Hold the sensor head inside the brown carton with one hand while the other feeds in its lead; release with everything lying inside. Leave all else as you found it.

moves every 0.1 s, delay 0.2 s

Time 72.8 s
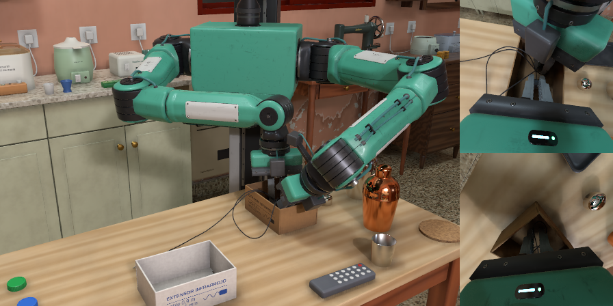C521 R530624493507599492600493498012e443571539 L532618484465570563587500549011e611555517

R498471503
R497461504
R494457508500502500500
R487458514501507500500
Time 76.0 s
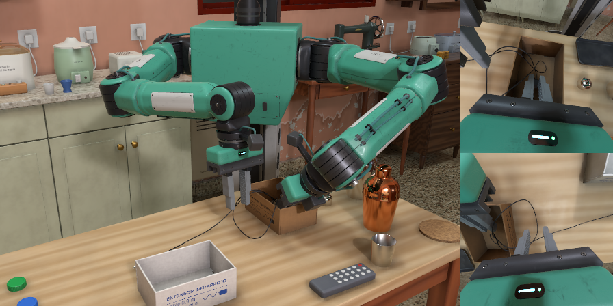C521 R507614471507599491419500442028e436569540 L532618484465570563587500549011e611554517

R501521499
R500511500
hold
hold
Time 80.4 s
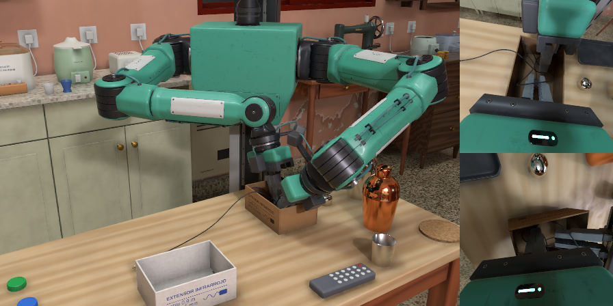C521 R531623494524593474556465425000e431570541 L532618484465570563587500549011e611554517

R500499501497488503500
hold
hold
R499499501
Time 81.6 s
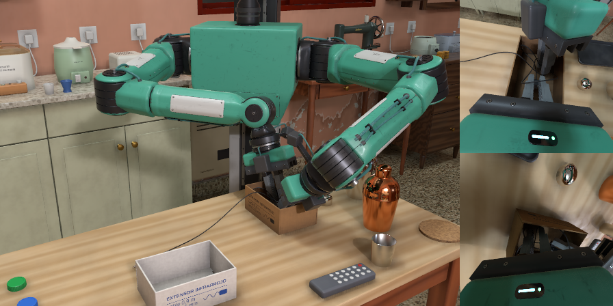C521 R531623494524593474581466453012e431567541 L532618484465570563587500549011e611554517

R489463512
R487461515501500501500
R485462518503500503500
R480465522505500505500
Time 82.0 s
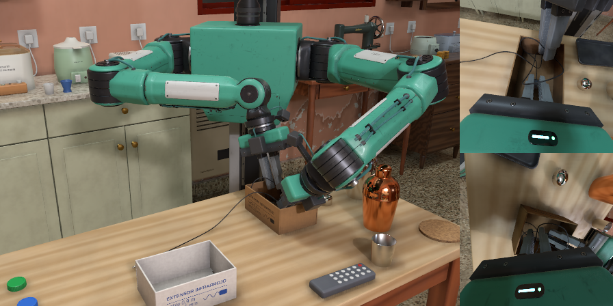C521 R528612497524593474581465453012e427561542 L532618484465570563587500549011e611554517

R478469524507500506500
R481476521506500506500
R486483516505500504500
R493492509
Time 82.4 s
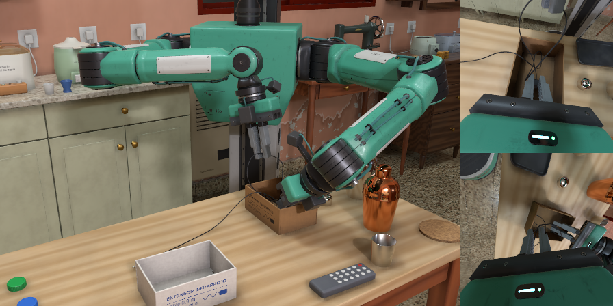C521 R520597505519596480583473451012e422551544 L532618484465570563587500549011e611554517

R497497503501500501500
R499499501
hold
hold
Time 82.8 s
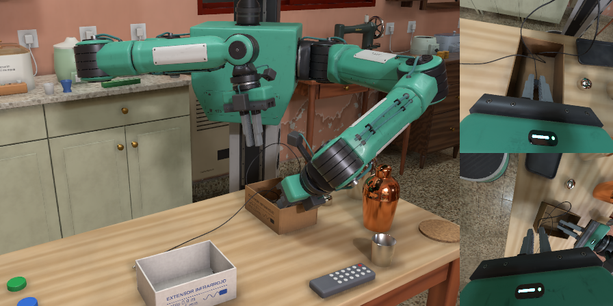C521 R517593509515598484584479450012e420548545 L532618484465570563587500549011e611554517

hold
hold
hold
hold
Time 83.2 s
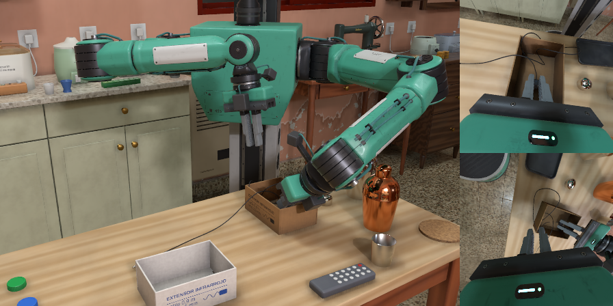C521 R517593509515598484584479450012e420548545 L532618484465570563587500549011e611554517

R503501502502510499516
R508503503504521498500
R514506505506531498500
R517508506508539497500
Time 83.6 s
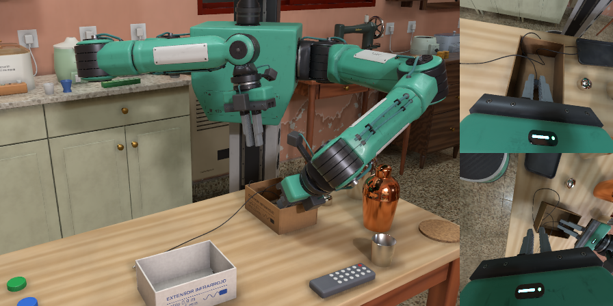C521 R517593509514598484581479446022e421548545 L532618484465570563587500549011e611554517

R518508506508543497500
R518508506508545498500
R518508506507546499500
R519509507507546499500
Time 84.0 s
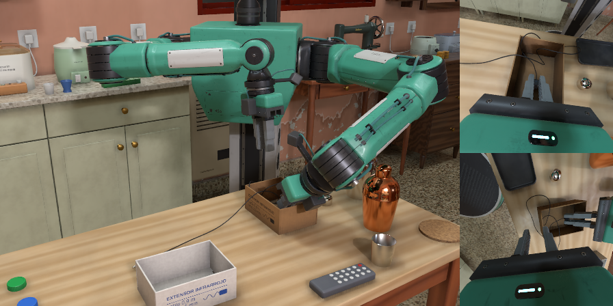C521 R524596511510599489541486410028e429548542 L533618484465570563587500549011e611554517

R519509506506546500500
R519510506505546501500
R518512506504546501500
R517515506504543501500
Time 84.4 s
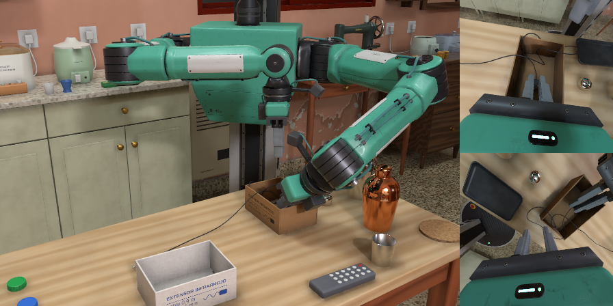C521 R532600513505600495475496403028e440549540 L532618484465570563587500549011e611554517

R512521505503532501500
R507526503501520501500
R503526502500510501500
R501521501
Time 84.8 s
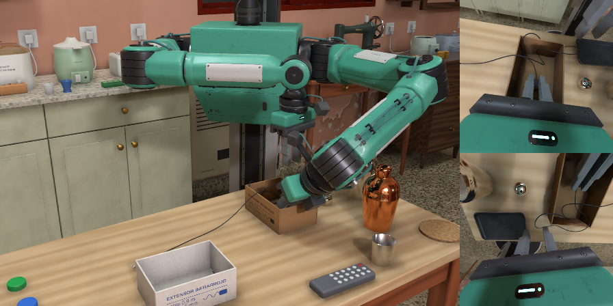C521 R540607515501600500425500434028e449551539 L533618484465570563587500549011e611554517

R500512501
hold
hold
hold
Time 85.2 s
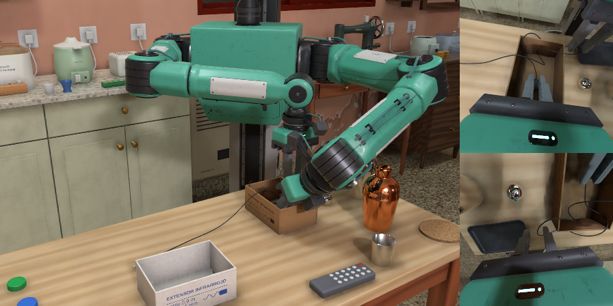C521 R541617515499600500419500441028e451556538 L532618484465570563587500549011e611554517

R499499501500500499472
hold
hold
hold
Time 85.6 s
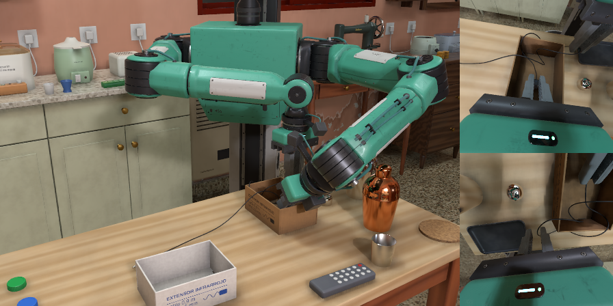C521 R541617515500600500420500441007e451556538 L533618484465570563587500549011e611554517

hold
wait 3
R499492501
R498481501
R497474493497500498500
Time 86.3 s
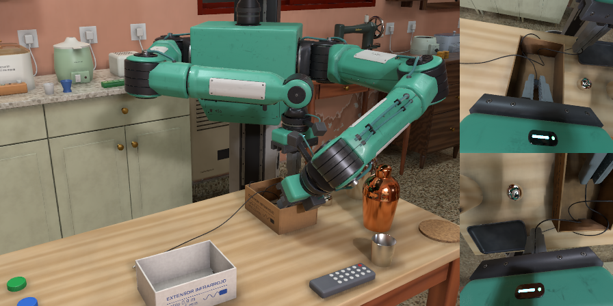C521 R541617515500600500420500441000e451556538 L532618484465570563587500549011e611554517

R497473478493500494500
R497479475493500493500
R498490486496500496500
hold
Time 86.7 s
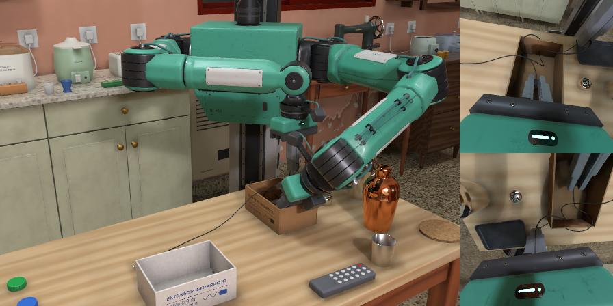C521 R540608511504600496420501441000e448551539 L533618484465570563587500549011e611554517

hold
hold
R499499501
R499499499499500499500
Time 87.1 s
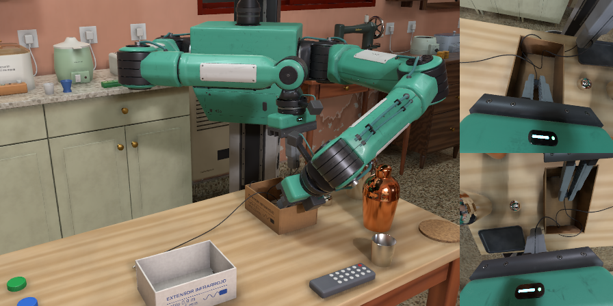C521 R540605507508599492420501441000e447551539 L533618484465570563587500549011e611554517

R499498488496501496500
R498496475492501493500
R497494461489501490500
R495494455487501487500
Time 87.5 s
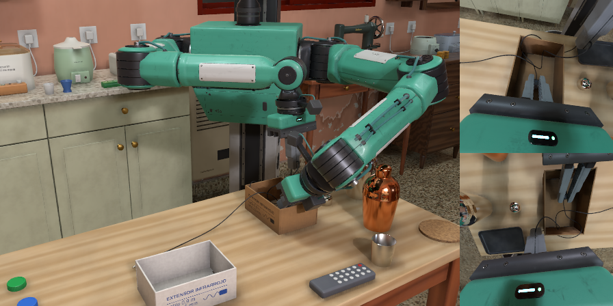C521 R540605505510599490419502441000e446551539 L532618484465570563587500549011e611554517

R487497463487502486500
R477502480488504487500
R470509506493505491500
R470517525498504496500
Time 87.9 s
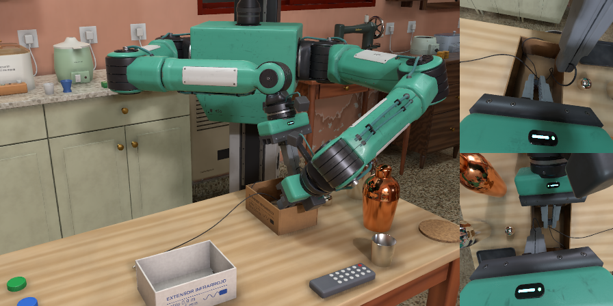C521 R537604488525593473419506442000e438554540 L533618484465570563587500549011e611554517

R483530520501503498500
R498539504501503499500
R506537494501503499500
R507526493501503499500
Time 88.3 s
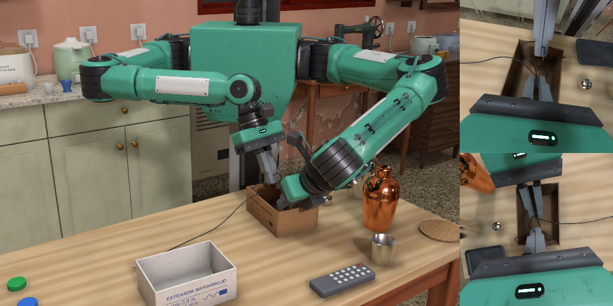C521 R526611493532589466416510447000e422561543 L532618484465570562587500549011e611554517

R504512496
R501503500
hold
hold
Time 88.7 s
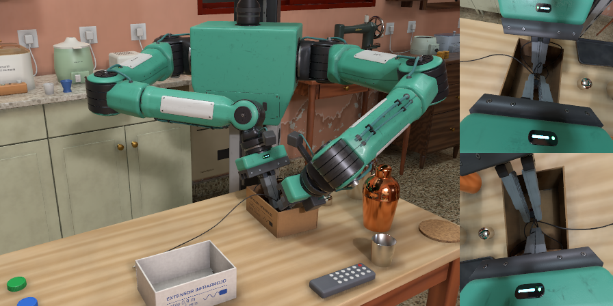C521 R529623490531589466414511450000e426568543 L532618484465570563587500549011e611554517

hold
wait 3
R498498502504508499500
R497498502509517498500
R497497502514526497500
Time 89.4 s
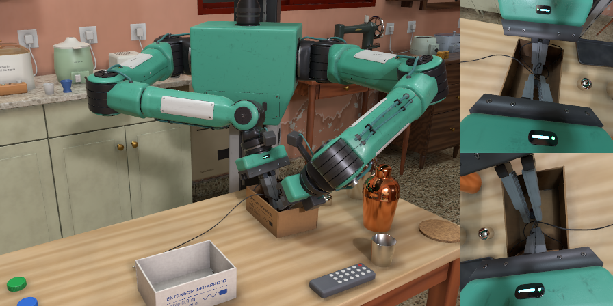C521 R529623490531589466414512451000e426568543 L532618484465570563587500549011e611554517

R497496502516532497500
R496496502516536497500
R495497502514538496500
R495498500512539495500
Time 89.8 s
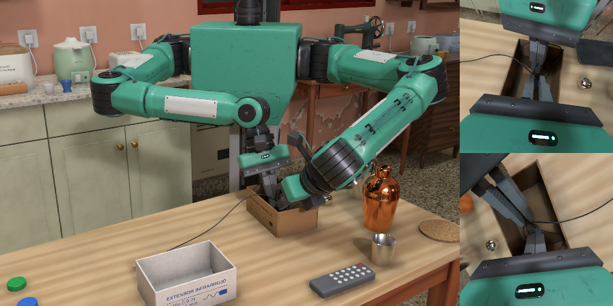C521 R528622491524593474403521485000e429568542 L532618484465570563587500549011e611554517

R495500497509540493500e505502499
R495502494506539490500e498506501
R494502493503535489500e493512503
R495502494501527490500e493513503
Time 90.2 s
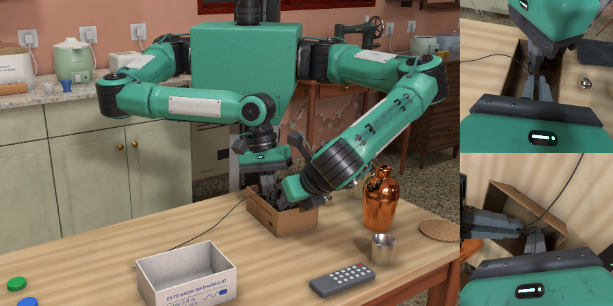C521 R526622490518596480414525544000e432569541 L532618484465570563587500549011e611554517

R497501495500519492500
R499501499500510496500
hold
R499498501500500500500
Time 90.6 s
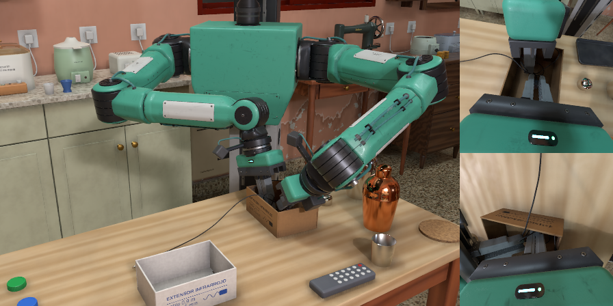C521 R524624487522594474445534576000e429573542 L532618484465570563587500549011e611554517

hold
hold
hold
hold
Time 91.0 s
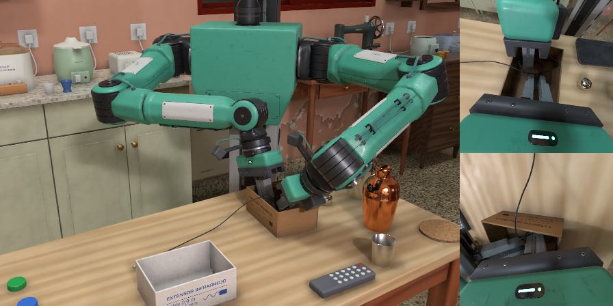C521 R524623487522594474445534577000e429573542 L532618484465570563587500549011e611554517

hold
R500499501500500500516
hold
hold
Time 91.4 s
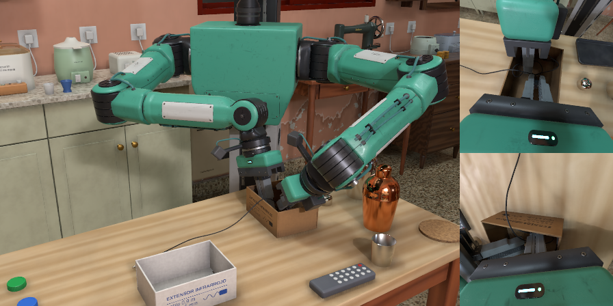C521 R524623487522594474445534577000e429573542 L532618484465570563587500549011e611554517

hold
R499498502499499500500
R498494503497490502500
R497487504495480505500
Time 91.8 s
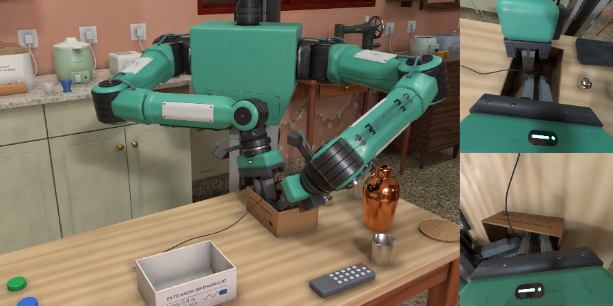C521 R525623487522594474445534577016e429573542 L532618484465570563587500549011e611554517

R497474505494475507500
R499463506494475508500
R501453506496481506500
R501449506498487504500
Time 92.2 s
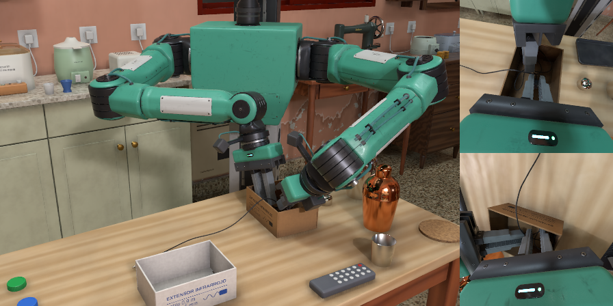C521 R524618488522594474427534559016e428569542 L532618484465570563587500549011e611554517

R490453506499486505500
R477461506500480508500
R462474506502474511500
R455485505503472513500
